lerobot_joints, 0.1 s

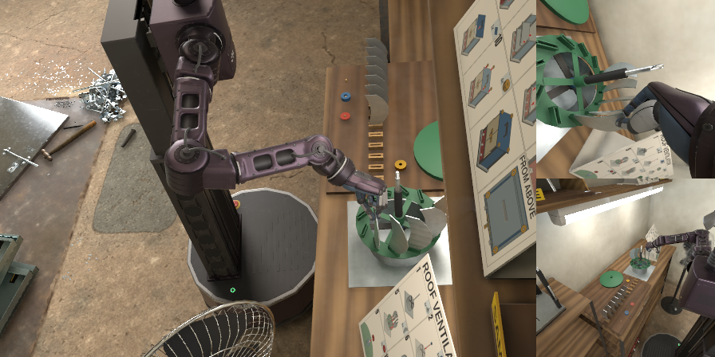R joints 72 96 -84 114 40 -51 28, 424 -496 204, 7 -51 -86, 100 5 6, 0, tips 13 33 104, 14 43 105, 5 37 54, -8 35 49, -18 34 44. Torso joints 760. Base. Camera 379 -1284 1356, -13 62 -77, 98 -2 -18
{"j1.pos": 71.7, "j2.pos": 96.5, "j3.pos": -84.4, "j4.pos": 114.3, "j5.pos": 39.7, "j6.pos": -50.7, "j7.pos": 27.9, "grip.pos": 0, "thumb_x.pos": 12.7, "thumb_y.pos": 32.6, "thumb_z.pos": 104.5, "index_x.pos": 14.0, "index_y.pos": 42.8, "index_z.pos": 105.3, "middle_x.pos": 5.2, "middle_y.pos": 37.4, "middle_z.pos": 54.5, "ring_x.pos": -7.9, "ring_y.pos": 34.8, "ring_z.pos": 48.6, "little_x.pos": -18.1, "little_y.pos": 34.5, "little_z.pos": 43.9, "t1.pos": 760.2, "forward.pos": 0.0, "left.pos": 0.0, "turn_left.pos": 0.0}

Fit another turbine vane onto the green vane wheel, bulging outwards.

{"j1.pos": 71.4, "j2.pos": 95.9, "j3.pos": -84.0, "j4.pos": 111.6, "j5.pos": 42.5, "j6.pos": -46.8, "j7.pos": 22.7, "grip.pos": 0, "thumb_x.pos": 13.7, "thumb_y.pos": 40.1, "thumb_z.pos": 102.2, "index_x.pos": 15.9, "index_y.pos": 35.3, "index_z.pos": 102.5, "middle_x.pos": 5.2, "middle_y.pos": 37.4, "middle_z.pos": 54.4, "ring_x.pos": -8.0, "ring_y.pos": 34.9, "ring_z.pos": 48.6, "little_x.pos": -18.0, "little_y.pos": 34.5, "little_z.pos": 43.8, "t1.pos": 760.2, "forward.pos": 0.0, "left.pos": 0.0, "turn_left.pos": 0.0}
